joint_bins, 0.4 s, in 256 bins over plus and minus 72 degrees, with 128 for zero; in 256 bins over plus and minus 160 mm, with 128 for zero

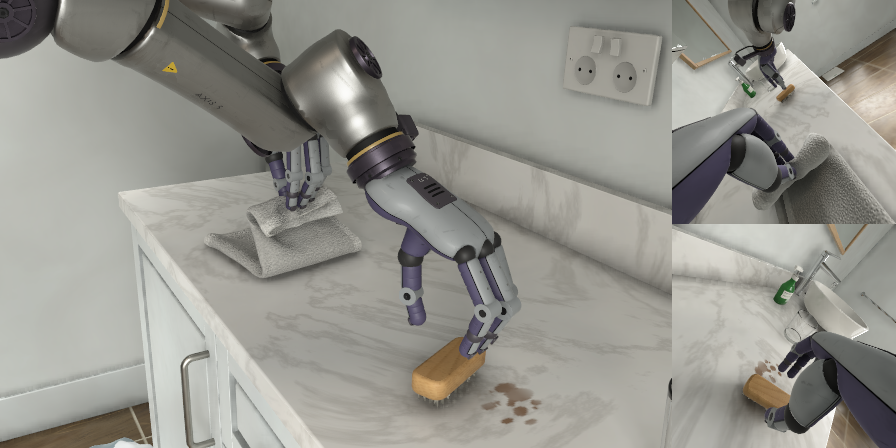R joints -13 43 87 -69 63 111, 649 -257 72, 3 -2 -100, 51 -86 4, 56, tips 16 16 137, 26 87 138, 5 88 138, -15 88 134. L joints -10 44 64 23 58 -74, 601 94 90, 2 -11 -99, -30 95 -11, 2, tips 17 -40 137, 23 -59 139, 6 -58 139, -12 -53 134. Camera 340 -775 391, 33 88 -35, 94 -35 1

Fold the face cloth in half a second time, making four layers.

128 128 128 128 128 128 134 128 128 128 128 128 128 128 128 128 128 128 128 136 126 136 138 125 113 0 128 128 128 128 128 128 128 128 128 128 128 128
